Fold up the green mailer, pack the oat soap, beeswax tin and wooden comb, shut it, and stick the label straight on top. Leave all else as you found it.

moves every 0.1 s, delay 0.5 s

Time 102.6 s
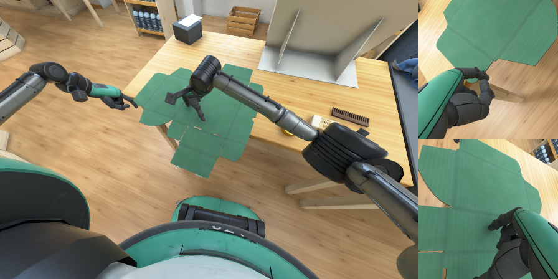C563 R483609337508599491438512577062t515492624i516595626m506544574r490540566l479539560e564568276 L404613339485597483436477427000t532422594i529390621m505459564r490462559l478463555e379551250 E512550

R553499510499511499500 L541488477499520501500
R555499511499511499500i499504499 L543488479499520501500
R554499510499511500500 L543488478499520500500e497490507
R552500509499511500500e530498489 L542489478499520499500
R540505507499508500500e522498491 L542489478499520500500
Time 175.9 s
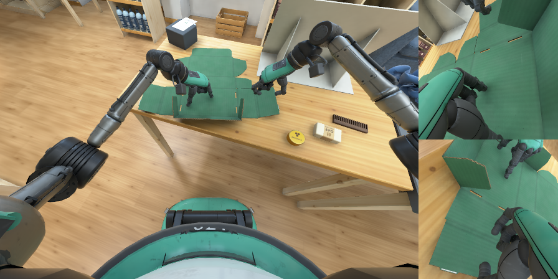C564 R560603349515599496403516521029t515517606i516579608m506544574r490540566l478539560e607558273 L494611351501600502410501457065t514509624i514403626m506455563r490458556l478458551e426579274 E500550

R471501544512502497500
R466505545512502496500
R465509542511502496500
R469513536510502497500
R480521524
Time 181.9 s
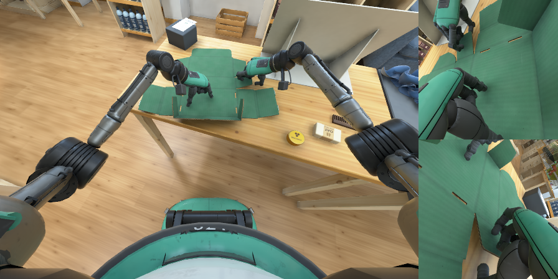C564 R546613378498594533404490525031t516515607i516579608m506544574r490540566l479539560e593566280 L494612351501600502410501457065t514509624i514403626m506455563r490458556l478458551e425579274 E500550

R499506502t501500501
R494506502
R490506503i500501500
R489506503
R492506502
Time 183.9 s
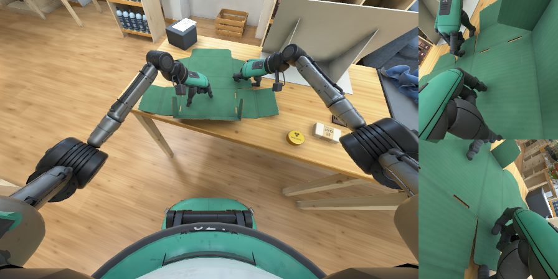C564 R543614378501595532404493525033t516513608i516579608m506544574r490540566l479539560e590567281 L494612351501600502410501457065t514509624i514404626m506455563r490458556l478458551e425579274 E500550

R490492503497503492500t502505498
R489492503497503491500t502506498
R488492503496503490500
R488493503496504490500
R488494503497504490500
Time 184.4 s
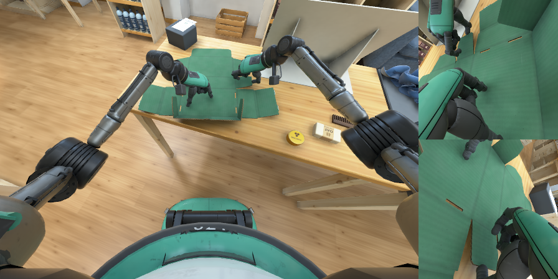C564 R542610379511595529404503529033t516513609i516579608m506544574r490540566l479539560e590564283 L494612351501600502410501457065t514509624i514404626m506455563r490458556l478458551e425579274 E500550

R492498503498503493500
hold
Rt502503500
R498504502
Rt501502500
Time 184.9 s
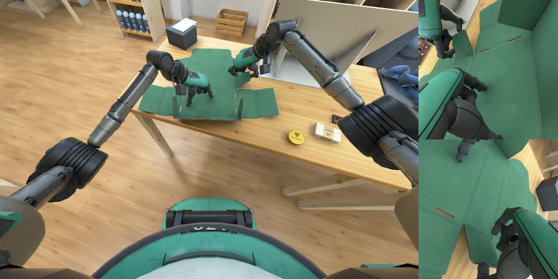C564 R539605379528593523408519533031t516516607i516579608m506544574r490540566l479539560e586559288 L494612351501600502410501457065t514509624i514404626m506455563r490458556l478458551e425579274 E500550

R501504501500499504500
R508505500502496510500
R514507500504495515500t501501500
R514508500505494517500
R511509501504496517500t501500501
R509511501504498517500t499499501
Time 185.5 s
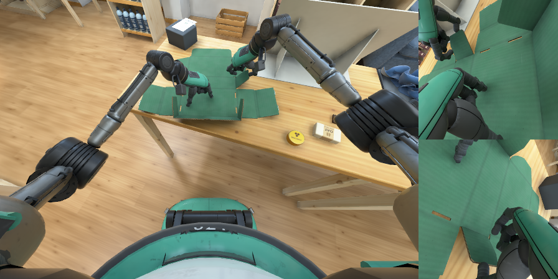C564 R538603379532592522409524535030t516516607i516579608m506544574r490540566l479539560e583558290 L494612351501600502410501457065t514509624i514404626m506455563r490458556l478458551e425579274 E500550

R508514503502502516500t499498501
R507518505500507515500t499498500
R499517507499509512500
R487513506499507508500
R477501506500504504500
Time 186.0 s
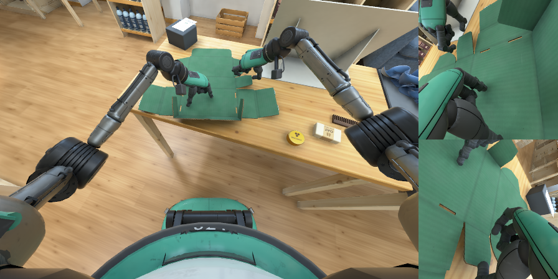C564 R543606378505595530404497528029t517517607i516579608m506544574r490540566l479539560e592564282 L494612351501600502410501457065t514509624i514404626m506455563r490458556l478458551e425579274 E500550

R473488505
R472479505
R469478504
R465485504
R462494504t499501500
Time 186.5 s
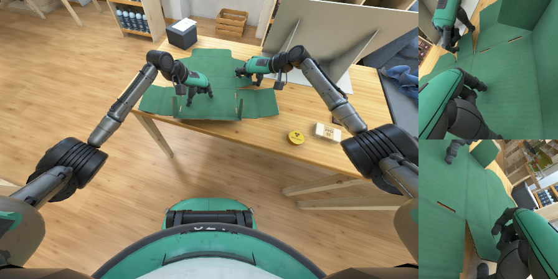C564 R541612380489594531410477537031t516515608i516579608m506544574r490540566l479539560e590570279 L494612351501600502410501457065t514509624i514404626m506455563r490458556l478458551e425579274 E500550

R463506504e482499510
R465516504e481501508
R472525504t500501499
R479529503
R489524503t501500499
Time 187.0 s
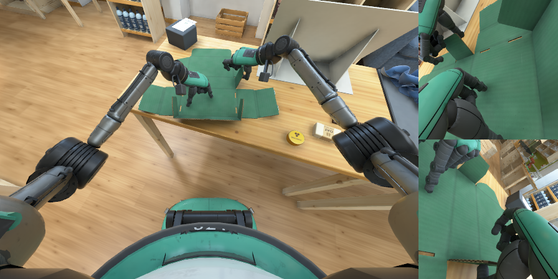C564 R528603381489594532410476538032t516515608i516579608m506544574r490540566l479539560e586568282 L494612351501600502410501457065t514509624i514404626m506455563r490458556l478458551e425579274 E500550

R495514502
R503503501
R510491501t502499501
R519480502
R526476502t501498501
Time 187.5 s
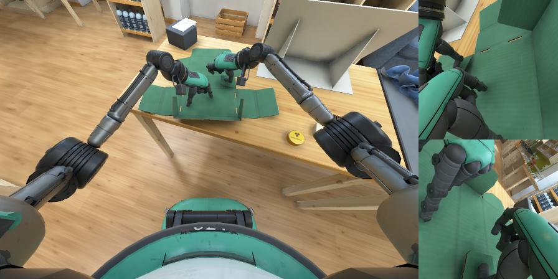C564 R512610381489594532410477538031t515516607i516579608m506544574r490540566l479539560e577569285 L494612351501600502410501457065t514509624i514404626m506455563r490458556l478458551e426579274 E500550

R528484501
R526493502t500499500
R520500502499499500500t499502500i500498500
R515502503499499499500t500506499i501495499m500500498r500500499l500500499
R510503503499498498500t500503499i500498499m500500501r500500501l501500500
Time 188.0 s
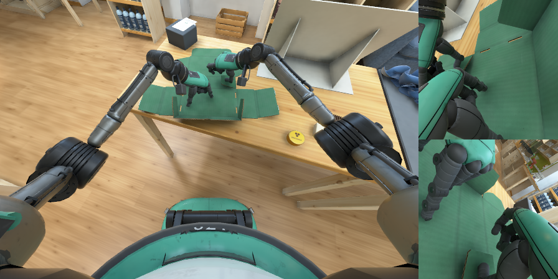C564 R516605381489594532410477538031t516515607i516579608m506544574r490540566l479539560e581568284 L494612351501600502410501457065t514509624i514403626m506455563r490458556l478458551e426579274 E500550

R505503504500497497500t500502500i500498500m500500501r500500501
R502503504500496497500t501509497i501491497m500500498r500501498l500500498
R501504504499496497500t501504499i501495500m500500499r500501500l500500501
R501503504499496497500t501505499i501495499m500500499r500500499l500500499
R501504504500496496500t501510497i501491497m500500498r500500498l500501498
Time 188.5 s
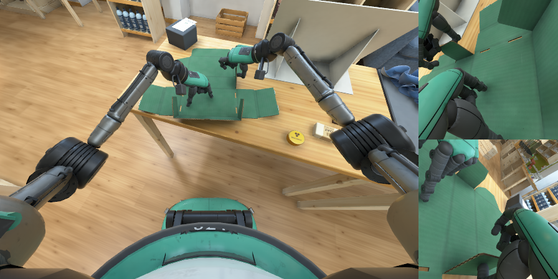C564 R526602381489594532410477537029t516516608i516577608m506544574r490540566l478539559e586567283 L494612351501600502410501457065t514509624i514404626m506455563r490458556l478458551e425579274 E500550

R501503504500496496500t501513496i502488495m500500497l501500497
R501503504500497497500t502519493i503484493m500500497r500500497l501500497
R501504504499497497500t502513496i502490497m500500497r500500497l501501498
R502504504499496497500t502512497i502491498m500500497l500500498
R502504505500496496500i501491498m500500497r500500497l500500498
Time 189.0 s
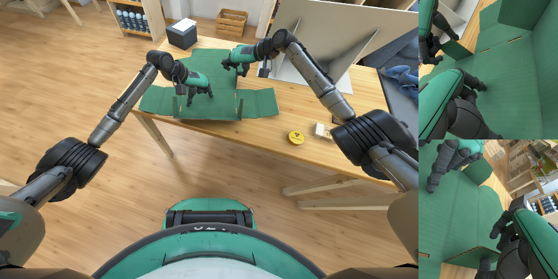C564 R528602382491595531407481531019t517523606i517570607m506544573r490541565l479539559e585565285 L494612351501600502410501457065t514509624i514404626m506455563r490458556l478458551e425579274 E500550

R502505506500497496500t501509496i501490496m500500497r500500497l500500498
R503506506500497496500t501513494i502486493m500500497l500501498
R503506507499497497500i503485492m500500497r500501497l500501498
R503507508499497497500t501514493i503484492l500501498
R503508508500497497500t501515493m500501498
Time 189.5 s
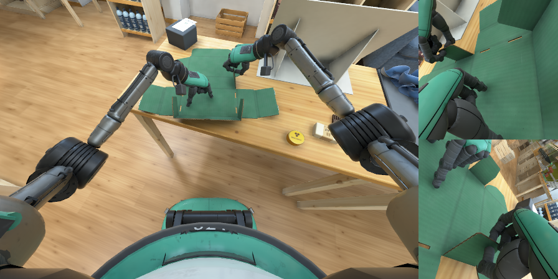C564 R529602382495595531404487524000t519539602i520557603m506544568r490541561l479540555e583563288 L494612351501600502410501457065t514509624i514403626m506455563r490458556l478458551e426579274 E500550

R504508508500498497500r499501499l500501499
L497522500
R503509508
hold
hold
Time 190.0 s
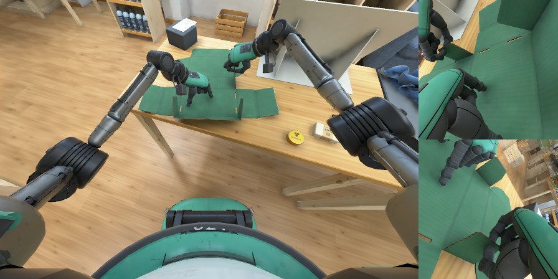C563 R529602383498595531402492518000t519539603i519556605m506544564r490541557l479541552e581561290 L494612351500600502410501456065t513509624i513403626m506455563r490458556l478458551e426579275 E500550

hold
R503503499501501499500
R503496489502501499500
R501494480502500500500t502517490i503483490r500501499
R499494475502500500500t503518488
R498497472502500500500i503483489e526506481
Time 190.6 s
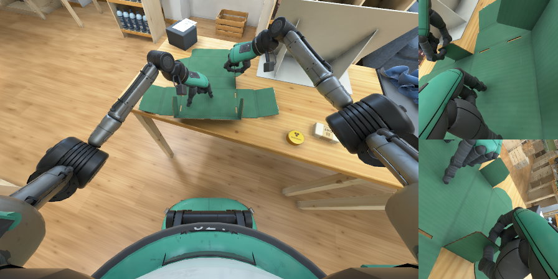C563 R529602383500595531401495515000t519540603i520556605m506545563r490542556l478542551e580560290 L494612351500600502410501456064t513509624i513403626m506455563r490458556l478458551e426579275 E500550

R497502471502500500500t505519487i504482488r500501500 L497521499
R498507471502500500500
R498512472501500500500
R498515476501500499500t506519487i505481485
R498517481
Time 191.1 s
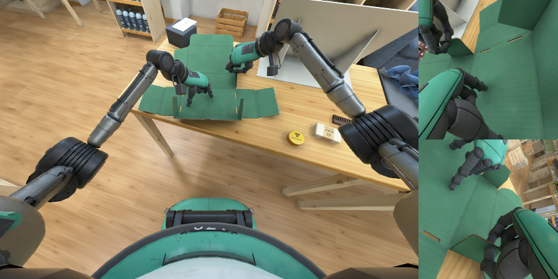C564 R530598376501594535401495515000t516540605i519555607m506545563r490543556l478542551e589563284 L494612351501600502410501457065t515509624i515403626m506455563r490458556l478458551e425579274 E500550

R499517487500500500500
R499517491
hold
R500510500499499499500
hold
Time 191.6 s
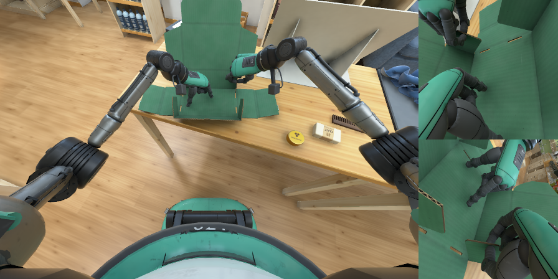C564 R529600361502591541401495515000t516541604i519555608m506545563r490543556l478542551e600567273 L494612351501600502410501457065t514509624i514403626m506455563r490458556l478458551e426579274 E500550

hold
Rt505518489
R501509502
R501514501
R501517500
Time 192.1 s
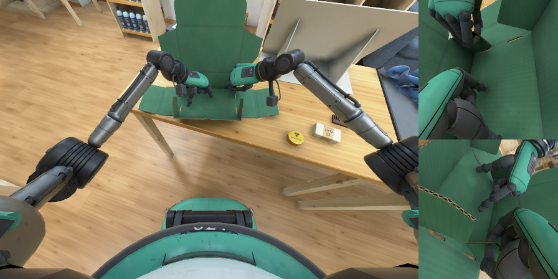C563 R529603358501591541401495515000t517541604i519555608m506545563r490543556l478542551e602568271 L494612351500600502410501456065t514509624i514403626m506455563r490458556l478458551e426579275 E500550

R501518501
R501515502
R502513504
R502514504
R502515504
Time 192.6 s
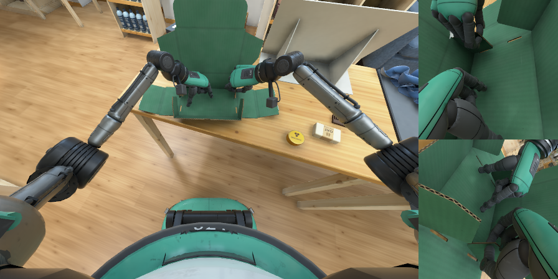C563 R529605357501591541401495514000t518541604i519555608m506545563r490543556l478542551e602568271 L494612351500600502410501456065t514509624i514403626m506455563r490458556l478458551e426579275 E500550

R502516504t502519489i504481486
L497522500
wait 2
R502516504 L497512500t502487503i502507502m500500501r500499500l500500501
R502517504 L497502500t502493502i502501501m500501505r500500502l501501503
L498488500t502501500i502495499m500502508r500501505l501502507
L499474501t502506499i501492498m500500506r500502509l501502505
L500464502m500500506l500501503
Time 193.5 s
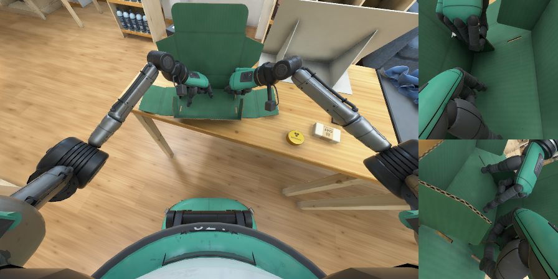C563 R529606357501591542401494514000t518541603i519555607m506545563r490543556l478542551e602569270 L494612351500600502410501456065t513509624i513403626m506455563r490458556l478458551e426579275 E500550

R503516503 L501463502m500500505l500500502
L501464502
R503515503 L500464502
R503516503 L499467502l500500501
L497472501499501498500
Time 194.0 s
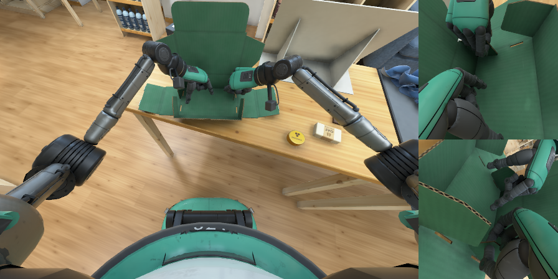C564 R529606356501591542401494514000t518541603i519555607m506545562r490543556l478542551e602569269 L493604350500600501410500456067t515509624i515398625m506456570r490459563l479460557e425577275 E500550

L491484499497503492500
L483498498495504486500l501500501
L478508497494505483500
L476512497494506482500
L476513496494506482500
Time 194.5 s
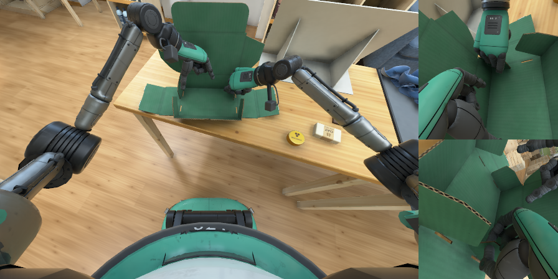C564 R528606356501591542401494514000t518541603i519555607m506545562r490543556l478542551e602569269 L493586350500600501410500456069t515511623i515396624m506457574r490460566l478460558e425572280 E500550

L476513496494506482500
L476513496494506482500
L477514496493506481500
L477514496493506481500
L479513497494505483500
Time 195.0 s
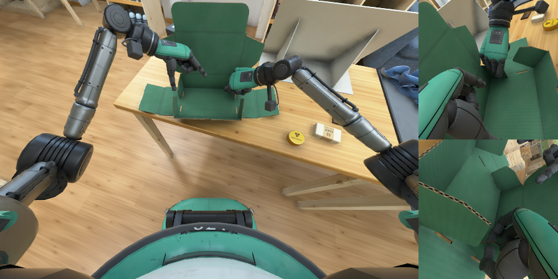C564 R529606356501591542401494514000t518541603i519555607m506545562r490543556l478542551e602569269 L485585347525597492409520463070t515511623i515396624m506457574r490460566l479461559e420575275 E500550

L486509499496503489500
L495505501
hold
hold
hold
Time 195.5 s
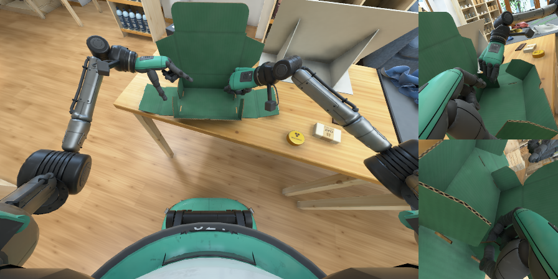C564 R528606356501591542401494514000t518541603i519555607m506545562r490543556l478542551e602569269 L474590343553582479417546469070t515511623i515396624m506457574r490460566l479461559e418579269 E500550

hold
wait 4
Lt512495502i501493497m500500505r500500501
Lt544466498i504480490m498492528r500500516l500501503
Lt559435482i508471484m497452550r498481544l497495527
Lt545412462i509468478m497407534r493431550l488465544
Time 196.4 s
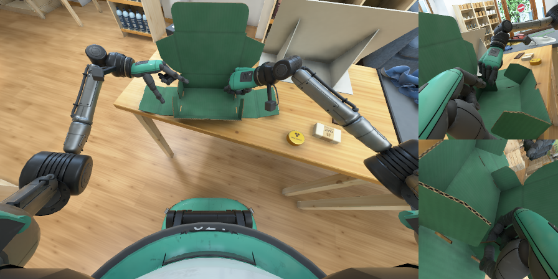C564 R528606356501591542401494514000t518541603i519555607m506545562r490543556l478542551e602569269 L472591342558578477419550469070t515511623i515396624m506457574r490460566l479461559e418580268 E500550

Lt500412452i508475479m497404504r493400518l478428529
Lt480441465i505485485m502436482r495418493l480426503
Lt479474485i502493492m502476485l494451486
Lt488493498m502491491r500489491l500483489
L500503502t496498500i500498497m501495494r500493493l502493493
L501514503l502494495
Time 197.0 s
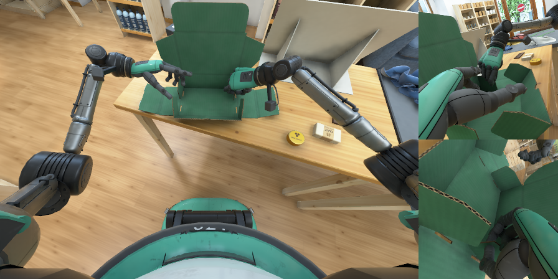C564 R528606356501591542401494514000t518541603i519555607m506545562r490543556l478542551e602569269 L472591342558578477419550469044t580439599i523367608m502393627r486423620l470447597e418580268 E500550

L501527504l501496496
L502536505500499501500t501500500
L502535505
L502529504t499500500l500501501
L501521503500499500500t497499500l499498497
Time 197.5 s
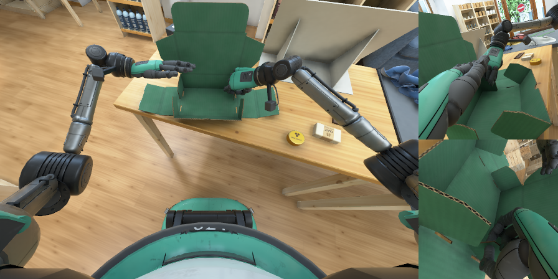C564 R528606356501591542401494514000t518541603i519555607m506545562r490543556l478542551e602569269 L472591342558578477419550469028t556397575i526360601m504348603r483357600l460380588e418580268 E500550

L500517503
L500515502t496498500
L500512502t501500500
Ll498499498
R503516503
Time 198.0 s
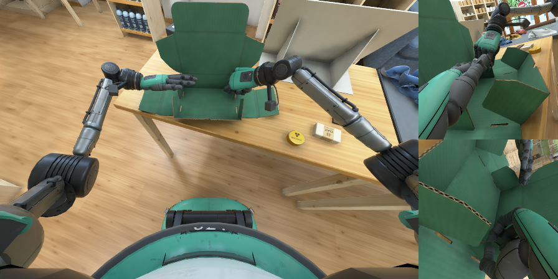C564 R528606356501591542401494514000t518541603i519555607m506545562r490543556l478542551e602569269 L472606343558579477419550469028t557397574i526359600m504347602r483355598l461380589e421582268 E500550

Lt502501500l497500499
Lt501500500
L501509501t499500500l496501499
L504513501t499500500l496503502
L506516501t498499500l496504502
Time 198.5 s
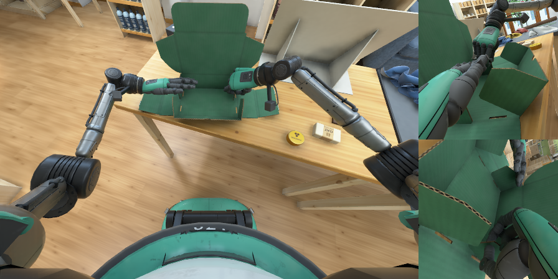C563 R528606356501591542401494514000t518541603i519555607m506545562r490543556l478542551e602569270 L472609343558579480420551470028t555396574i526359600m504347602r483355598l462376585e422583267 E500550

L507518501t500499500l495502499
L508517500l495503501
Lt499500500l494502499
Lt499500500l494502499
L502511501l495502501
L502511501t502501500
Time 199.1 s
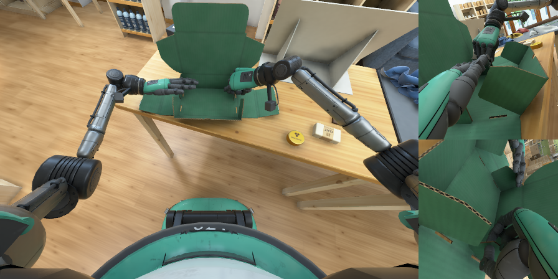C563 R529606357501591542401494514000t518541603i519555607m506545562r490543556l478542551e602569270 L473611344559579483420553470028t555396574i526359600m504347602r483355597l462375583e423584267 E500550

Lt501501501l497503505
hold
L502511501t500500501l498505507
Ll498505507
L502511501t501500500l498505508
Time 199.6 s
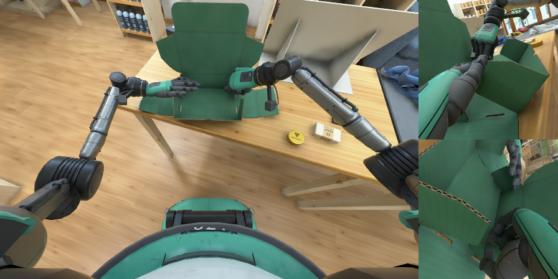C563 R529606356501591542401494514000t518541603i519555607m506545562r490543556l478542551e602569270 L475612344559579482420552470027t554395574i526359600m504347602r483355597l458374578e423584267 E500550

L502509500489502501500l498506508
L502508498484502500500t502500500
L502510497480502500500t499500500l498507508
L502511496480502500500l498506508
R502517503 L502514497483502501500t497499500l497507509
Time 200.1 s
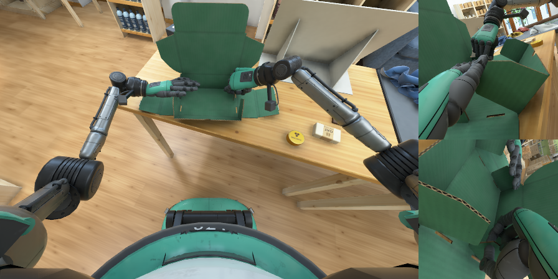C563 R529606356501591542401494514000t518541603i519555607m506545562r490543556l478542551e602569270 L475612344559579483420553470028t555396575i526359600m504347602r483355597l459374579e423584267 E500550

Lt500500499
Lt500499500l495508510
Ll494509510
L502519498488501501500l494509511
Ll494512513
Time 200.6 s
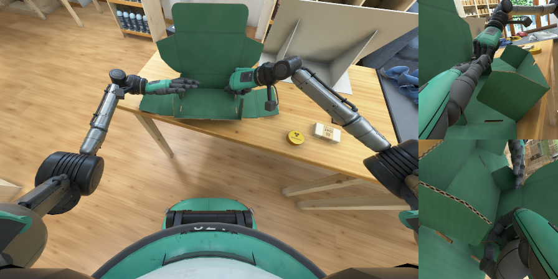C563 R529606357501591542401494514000t518541603i519555607m506545562r490543556l478542551e602569270 L474609343560575472421550465028t556397575i526359600m504347602r483355597l462373580e424583270 E500550

hold
R502516503t501511495i502488493 Ll493514514
R502514503t500501500i500498500 L502518498
R502512502t500499500i500501500 L502517498l493513513
R502510502t500498500i500502500 L502517497l493512511
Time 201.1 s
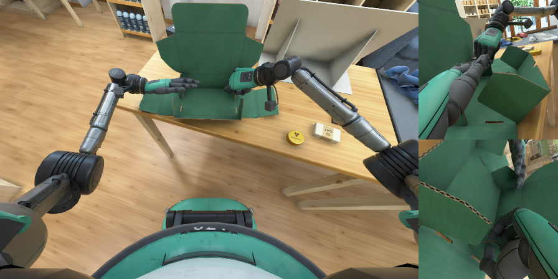C563 R529606357501591542401494514000t518541603i519555607m506545562r490543556l478542551e602569270 L474609343560575472421550465028t556396574i526359600m504347602r483355597l462373580e424582270 E500550

R502507502t501500500i500501500m500500501 L502517497
R502505502t500499500 L502517496l493512510
R502497502t500497501i499503500m500500502 L501518496487501502500
R502484503t500491502i499509500m500500503r500499502l500499501 L501518496l494510508
R501472504t500494502i499505500m500499506 L500517496l494509507
R501467504t499491502i499508500m500499506r500498506l501498505 L500516495l494508506
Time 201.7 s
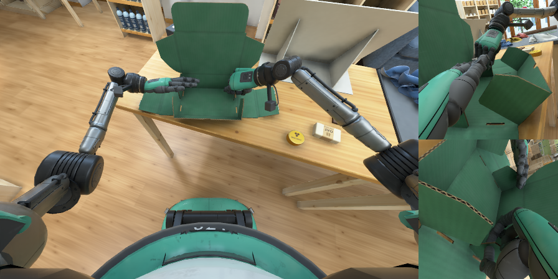C564 R529606356501591542401495514000t517540604i519556608m506545561r490543556l478542551e602569270 L474608343560575472421551465028t555396574i526359600m504347602r483355597l461376585e423582270 E500550

R502468500498501501500i499503500m500500506r500499504l501499504 L500516495l495507504
R506473489495502502500t499490502i499508500m500499505 L501516496l495506504
R510479476491503503500t500494501i500503500m500499505r500498503l500500502 L500515496l496506503
R514485465488503504500t499491501i499507500m500499504r500498504 L500515496l496505502
R516488459486503505500t500496499i500503500l500500502 L500515496l496504501
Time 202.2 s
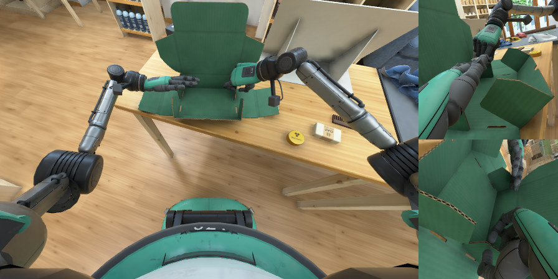C564 R529600356502591541401495514006t518533605i518563608m506545564r490542557l478541552e603567270 L474607343559575471420550465028t555396574i526359600m504347602r483355597l460381590e423582269 E500550

R517489457485504506500t499492502i499508500r500500502l500500502 Ll497503500
R513491465487503505500t499492504i499508503r500501501 L500514497l497502500
R507496481492502502500t499494502r500501501 Ll497500498
R502500495i499503502l501500501 L501511499l497500499
R500502501498500500500 Ll497500499
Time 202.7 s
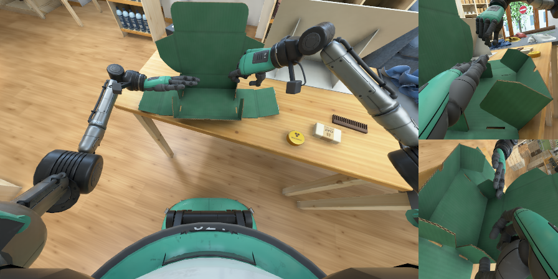C564 R533587346499595532402493518019t517523607i517570608m506544573r490540563l478540556e609562268 L475606342559575470420549465028t555396574i526359600m504347602r483355597l459382590e423582269 E500550

R500502502 L501511500l497502502
Rl500499501 L500512500
L500512500
L500512500l495504505
L500512500
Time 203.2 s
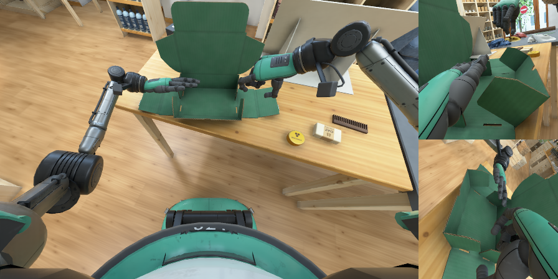C564 R538582332495598517403491524034t516513610i516580611m506544574r490540566l478540558e617558259 L475608341559574468420548463028t555396574i526359600m504347602r483355597l460379585e423582269 E500550

L500513499l494505506
hold
Ll494506506
R499503503 Ll493506507
hold
Ll493507508
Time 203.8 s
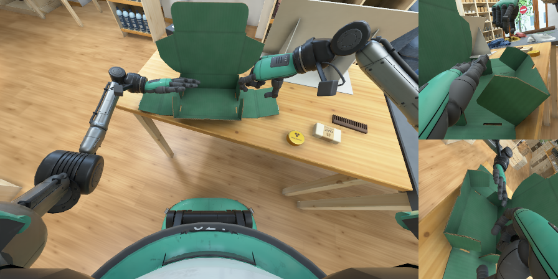C564 R538583332494599516403491524033t516513609i515580610m506544574r490540566l479539560e617558260 L475608342559574469420548464028t555396574i526359600m504347602r483355597l461376582e423582269 E500550

Ll493507507
Ll493508508
L500515498
Rt500499503i500503504m500500503 Ll494509508
Rt503493510i502511511m499503519 Ll494509508
Rt500484514i502519514m498523542 L500516497
